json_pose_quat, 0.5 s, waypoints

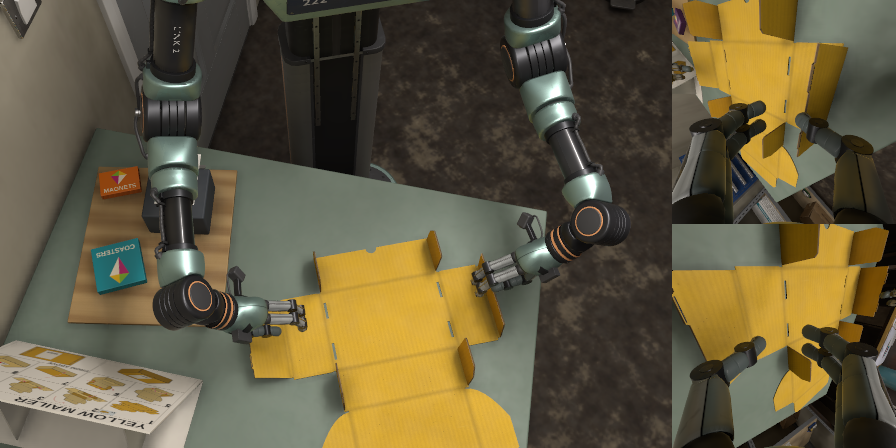R 452 -197 94, 2 62 -79, 2 79 62, 39, tips 0 -29 146, 12 28 147, -12 28 147. L 455 175 100, 2 -61 -79, -2 79 -61, 32, tips 0 21 144, 12 -28 147, -12 -28 147. Base. Camera 843 -203 1278, -43 10 -90, 20 98 1
{"right": {"position": [0.452, -0.197, 0.094], "rotation": [0.006, 0.015, 0.945, 0.327], "gripper": 0.039, "thumb": [0.000, -0.029, 0.146], "index": [0.012, 0.028, 0.147], "middle": [-0.012, 0.028, 0.147]}, "left": {"position": [0.455, 0.175, 0.100], "rotation": [0.008, -0.013, 0.946, -0.324], "gripper": 0.032, "thumb": [0.000, 0.021, 0.144], "index": [0.012, -0.028, 0.147], "middle": [-0.012, -0.028, 0.147]}, "base": [0.000, 0.000, 0.000]}

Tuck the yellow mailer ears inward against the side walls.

{"right": {"position": [0.453, -0.196, 0.094], "rotation": [0.005, 0.015, 0.945, 0.327], "gripper": 0.040, "thumb": [0.000, -0.029, 0.145]}, "left": {"position": [0.453, 0.176, 0.094], "rotation": [0.006, -0.014, 0.946, -0.324], "gripper": 0.056, "thumb": [0.000, 0.046, 0.147]}}
